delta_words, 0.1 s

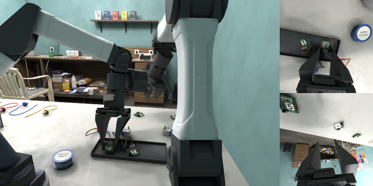R 54 220 660, -30 84 46, -83 1 -56, 46. L -80 264 408, -4 95 -32, -99 0 12, 34. Camera 1092, 1 29 96, 100 -2 0

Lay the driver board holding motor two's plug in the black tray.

R right 0 close 1 L left 3 down 9 away 2 tipaway 0 close 10
